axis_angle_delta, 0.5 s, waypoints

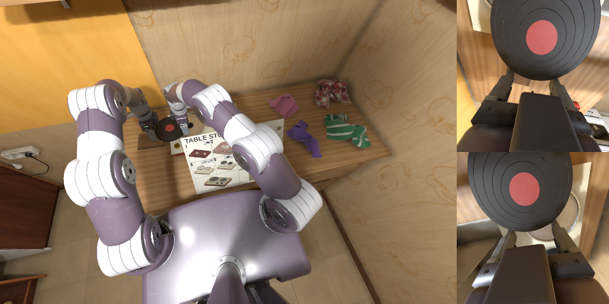R 563 69 135, 9 3 -100, 100 0 9, 75. L 563 219 135, 5 4 -100, -100 -1 -5, 75. Base. Camera 8 -13 829, 46 -11 -88, -23 -97 0

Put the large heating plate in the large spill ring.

right position: 4.4 -6.5 0.4; rotation: 0.98 -0.18 0.10 1.6; gripper: 7.4
left position: 4.3 -8.2 0.2; rotation: -0.95 -0.32 -0.01 1.8; gripper: 7.4
base: 0.0 0.0 0.0
